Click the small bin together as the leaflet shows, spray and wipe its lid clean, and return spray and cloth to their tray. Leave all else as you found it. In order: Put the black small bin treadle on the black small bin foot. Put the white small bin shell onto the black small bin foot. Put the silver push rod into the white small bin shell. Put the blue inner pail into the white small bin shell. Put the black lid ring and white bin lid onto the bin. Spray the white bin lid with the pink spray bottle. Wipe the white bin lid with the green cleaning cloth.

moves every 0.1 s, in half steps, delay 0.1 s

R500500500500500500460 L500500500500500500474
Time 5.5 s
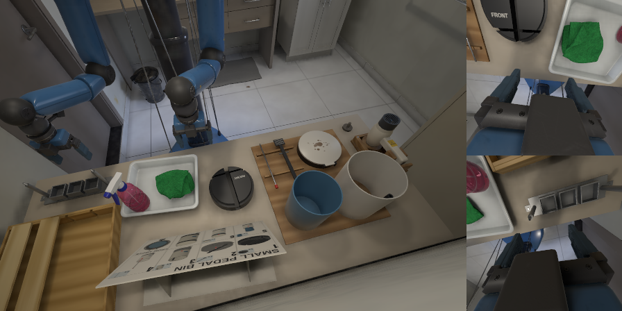C556 R349652353500600500401500485094e366616427 L459650366500600500401500485094e473616441

R507496497497496499460 L504500505
R519490493494492496460 L512502508500498500500
R531482486489486494460 L521506515
R542476481484478491460 L528506521500498500500
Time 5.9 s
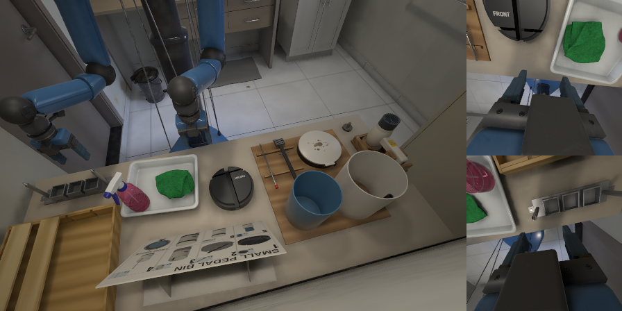C556 R352650351502600497402502481065e367616428 L460651368500600500401500484068e474616442

R552472480480474488460 L534508527500496500500
R553470477480474488460 L538510532500494500500
R553470475480474488465 L543512533500494500500
R553470477480474488500 L543512533500496500500
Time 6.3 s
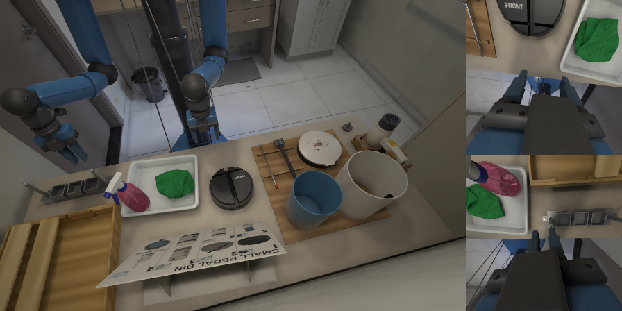C556 R363644346512598484408505461014e368616429 L468653374500600500402500481068e476617449

R553470477482476488500 L544512535500496500500
R553470477482476486500 L544512535499494498500
R553470477480474486500 L544512535499494498500
R552470480480474488500 L543510533502494499500
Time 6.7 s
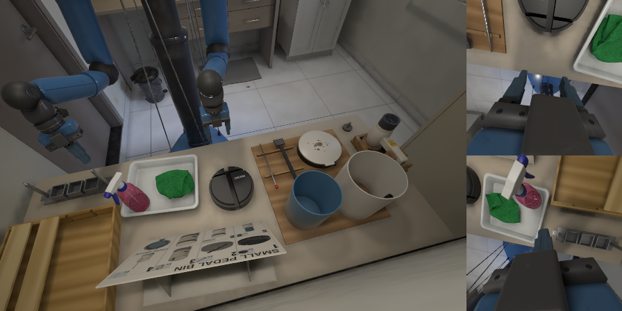C556 R375638341526593474418507444000e369616429 L478656382500600499403500477068e477618458

R554468479480474488500 L539510530
R554468479480474488500 L536510527500496500500
R550472480480476488500 L531508524
R545474483483478489500 L525506520499498498500
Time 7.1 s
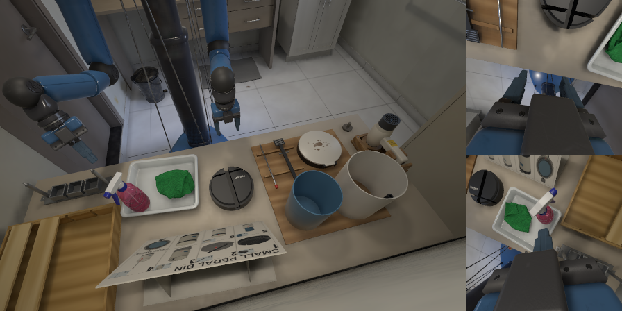C556 R387631337539586466431503428000e369616428 L487658388499600500404499474068e477618464

R535478486488482492500 L519504516499498498500
R524484491492488495500 L514504509
R513492495494494496500 L508502505500498500500
R506498498
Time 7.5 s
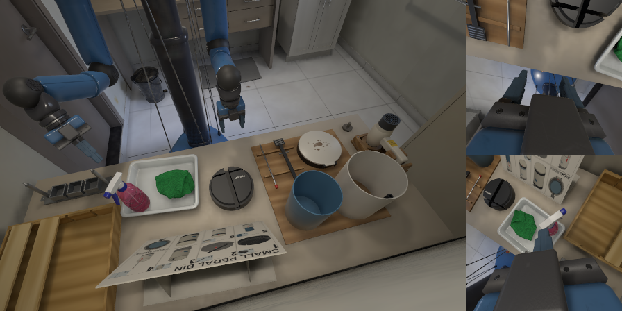C556 R395627334548580464440500420000e370616426 L491659391500600499404500473068e477618468

hold
hold
hold
B500504500
B501513498
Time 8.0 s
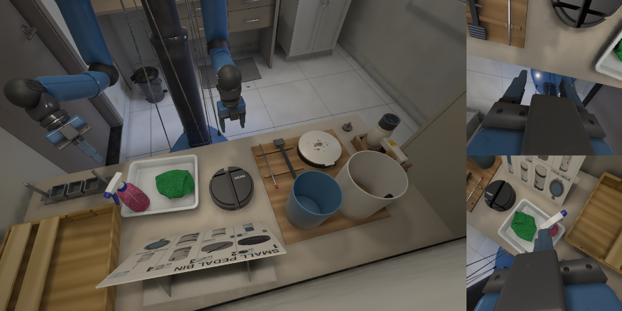C556 R395627334549580464441500420000e370616426 L491659391500600499404500472068e477618468

R503498501 B502525496
B502536495
B503545494
B504551493
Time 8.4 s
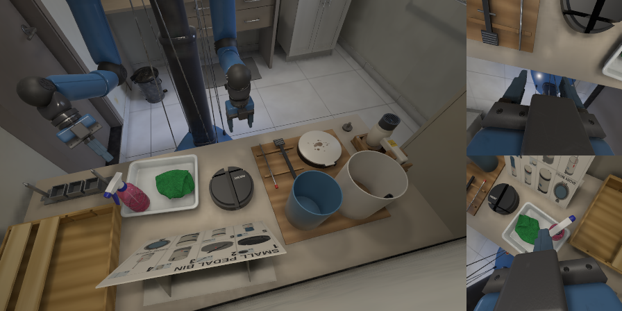C556 R404627335548580464440500420000e379616427 L501659391501600500404500473068e486618468

B504554493
B503554493
B503550492
B503544493
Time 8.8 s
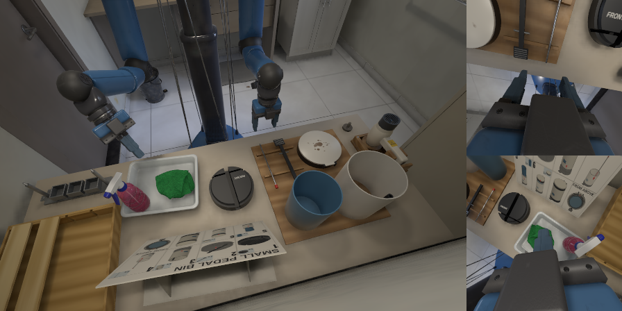C556 R427627337547580462438500422000e402616430 L525659391500600500403500475068e510618469

B503536495
B502526497
B501514498
hold
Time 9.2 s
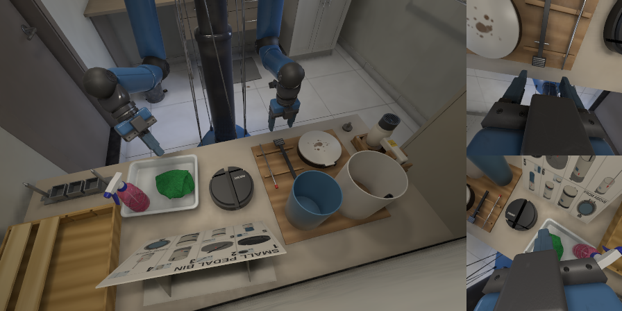C556 R440626338546580462437500423000e418616432 L539659391499600499403499477068e527618468

hold
hold
hold
hold
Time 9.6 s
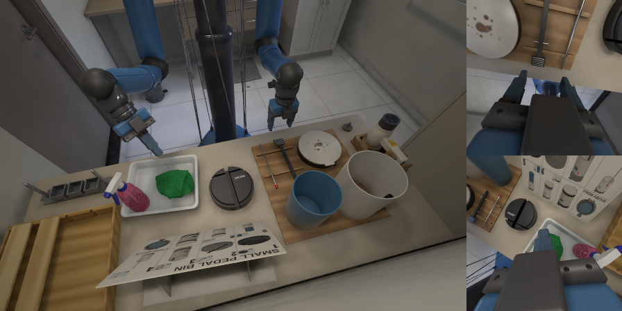C556 R438627338547580462437500423000e419616432 L537659391500600500403500477068e528618468

hold
L506518504 B500500500
L505538506
L507558510
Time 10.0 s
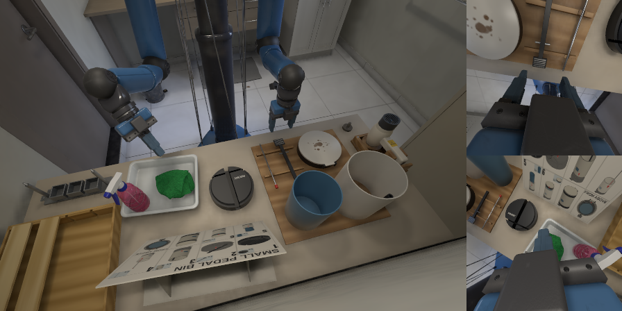C556 R440627338546580462437500423000e419616432 L539662392500600500403500477068e527618469

L511572510500498500500
L514574511
L514566511
L510548508
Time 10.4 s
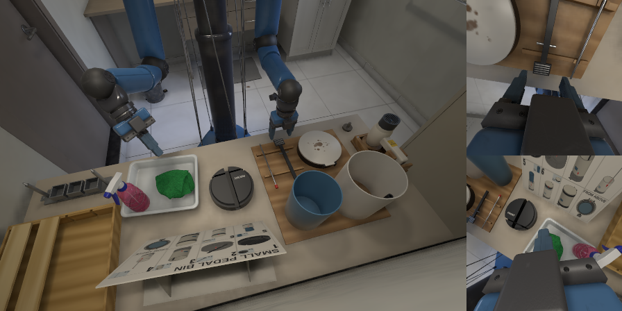C556 R439627338547580462437500423000e418616432 L541677394500600500403500476068e526618472

L506530504
L503514501
L500504500
hold
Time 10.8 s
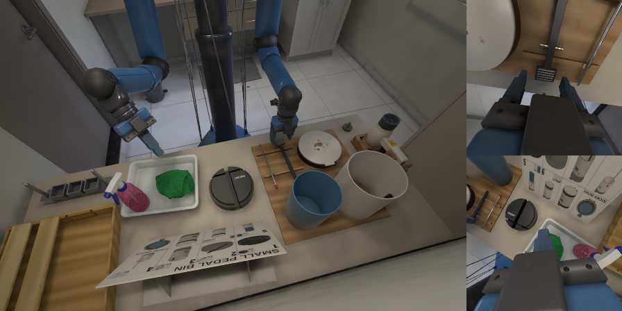C556 R439627338547580462437500423000e419616432 L542684395500600500403500476068e526618473

hold
L498516501
L496532502
L496532502
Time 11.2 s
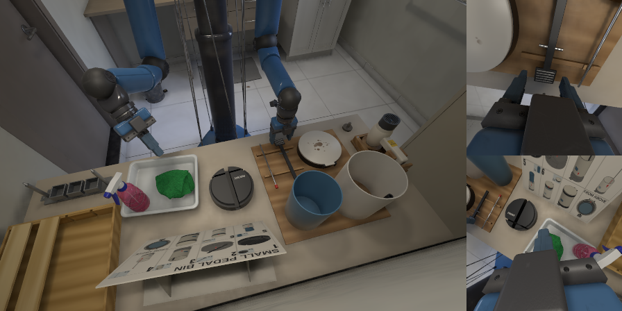C556 R439627338547580462437500423000e419616432 L542686395500600500403500476068e526618473

L497526499500498500460
L500516500500498500460
L501506502500500500460
hold
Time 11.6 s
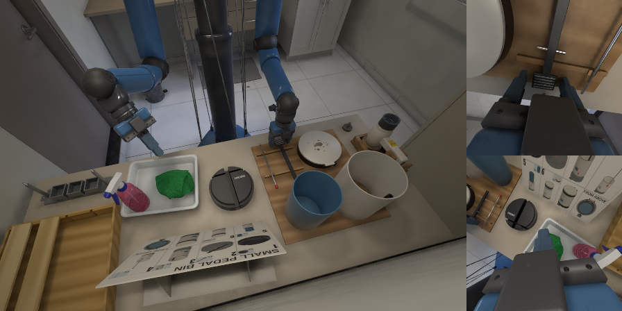C556 R439627338547580462437500423000e419616432 L541691395500600500403500475068e526618472

L500500500
L500500500500500500460
L500500500500500500490
L500500500500500500490
L500500500500500500490
hold
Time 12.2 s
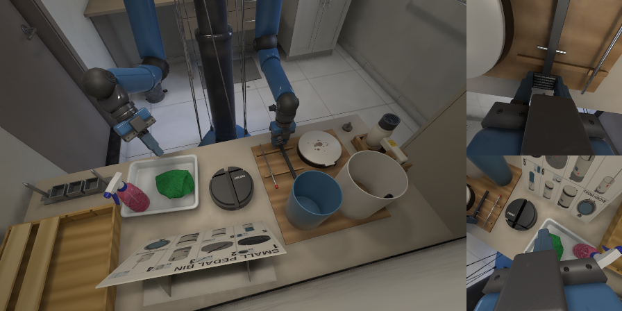C556 R439627338547580462437500423000e419616432 L541691395500600500403500476044e526618472

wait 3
L498476501
L495454498
L475448489
L453450479
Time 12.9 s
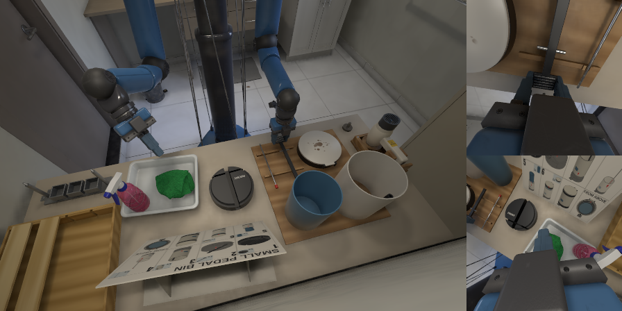C556 R439627338547580462437500423000e419616432 L540685394500600500403500475044e526618473

L429464468500498500500
L412482461
L406492457500498500500
L404498458
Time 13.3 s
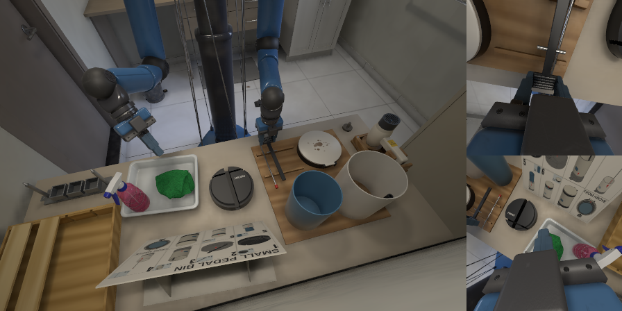C556 R439627339547580462437500423000e419616432 L524678387501600500403501474044e528618468

L405502459501498502500
L405504459
L406506457
L407510459498498501500
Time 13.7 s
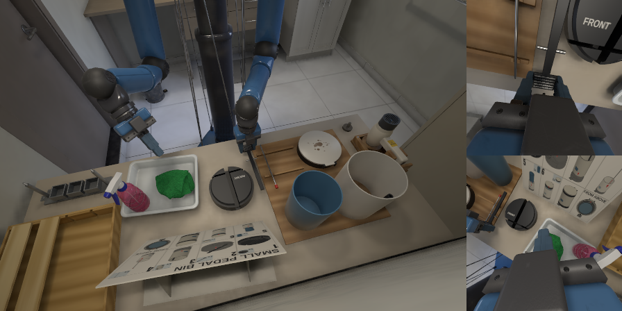C556 R439627338547580462437500423000e419616432 L502679378501600500404501473044e526618456

L413512462
L425512466501498502500
L444508473
L461506482
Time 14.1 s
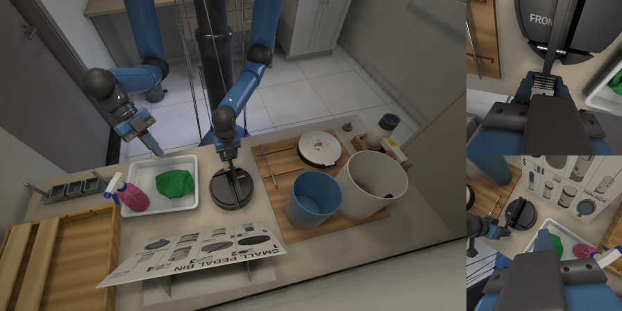C556 R439627338547580462437500423000e419616432 L484681369500600501404501472044e518615443

L481504493498500501500
hold
hold
L500498500
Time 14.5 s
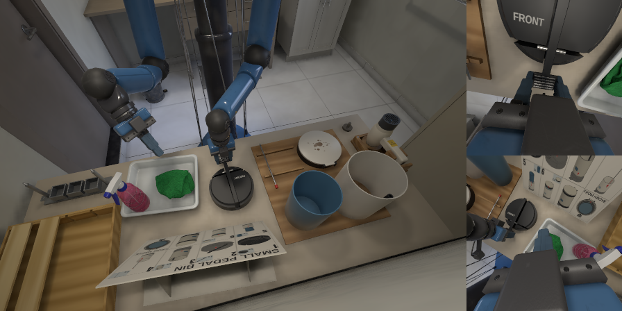C556 R439627338547580462437500423000e419616432 L481682368500600500404500472044e516614439

hold
L500502500498498501500
L499508503
L499520503
L501528502
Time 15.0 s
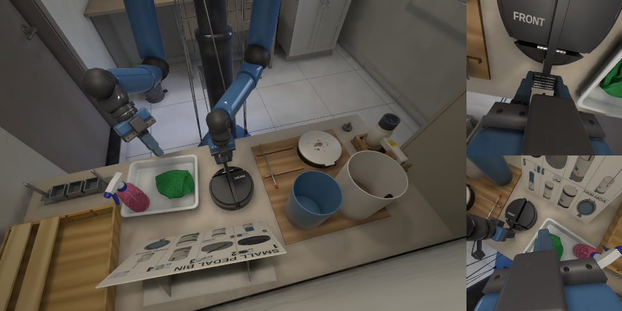C556 R439627338547580462437500423000e419616432 L481683368500600499404499471044e516614440

L500532500
L500534500
L500528500
L500522500
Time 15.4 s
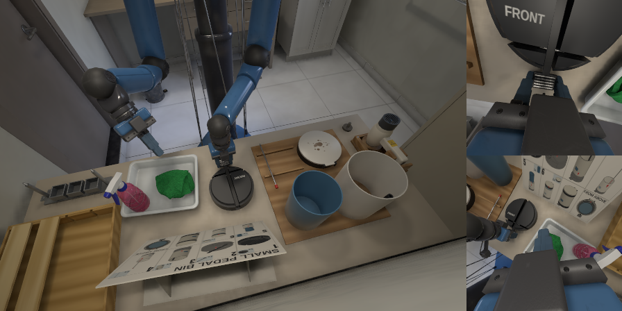C556 R439627338547580462437500423000e419616432 L481690368500600499404500471044e515614438

L500514500
L501506502500500500520
L501504502
hold
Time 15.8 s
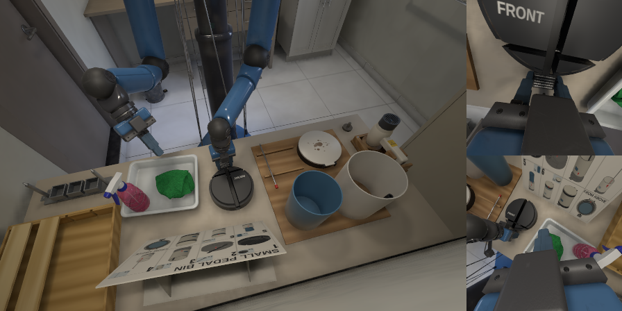C556 R439626339547580462437500423000e419616432 L480693368500600498404500471044e515614438

hold
hold
hold
hold
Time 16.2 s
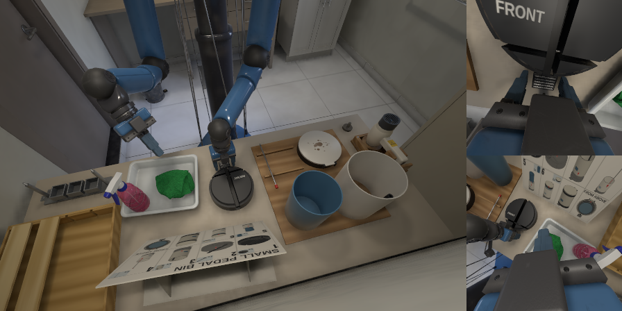C556 R439627338547580462437500423000e419616432 L481694368500600499404500471064e515614438

hold
hold
L500476500
L501450502
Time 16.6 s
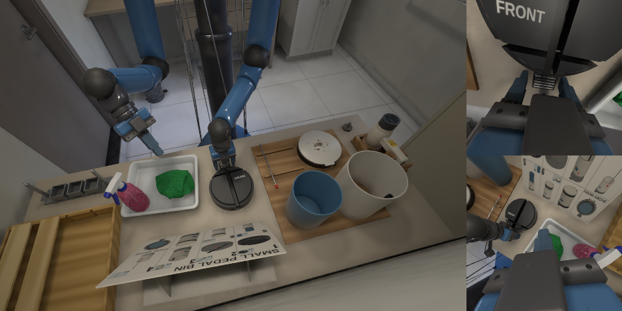C556 R439627338547580462437500423000e419616432 L481693368500600499404500471064e515614438

L503426512497500499500
L506410524497500499474
L513406534495500498500
L524408538492500497500
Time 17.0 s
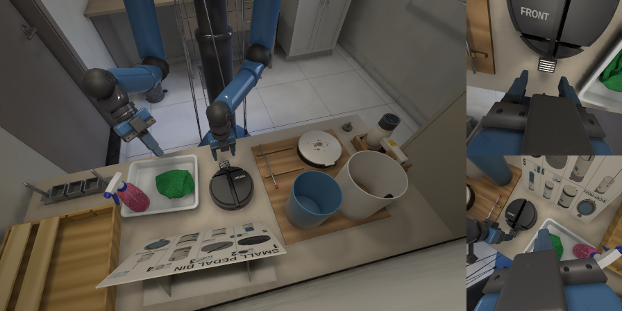C556 R439627338547580462437500423000e419616432 L482675371500600497404499471064e517615443

L536412536492502497500
L550416532494502496500
L565424523492500497500
L577432516492500497500
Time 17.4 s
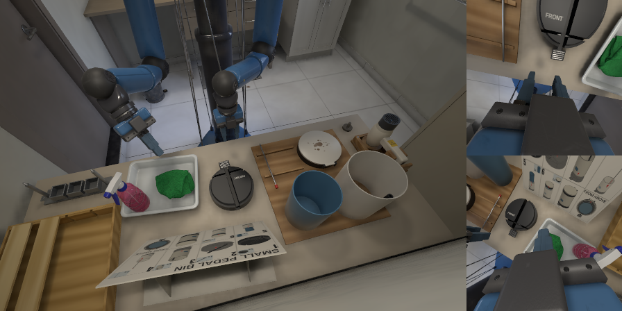C556 R439627339547580462437500423000e419616432 L491656379502600490404499472038e523618453

L589444508491500495500
L595454501491500495500
L599462497492502497500
L602468492492502497500
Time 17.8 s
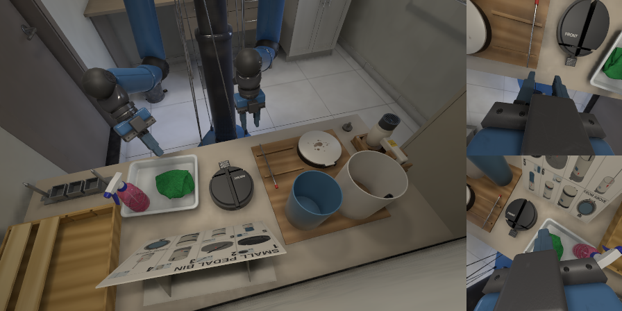C556 R439627338547580462437500423000e419616432 L510644380504599483404499472038e527618460

L604476486491500495500
L606482483491500495500
L606486481492500497500
L605490479492500497500
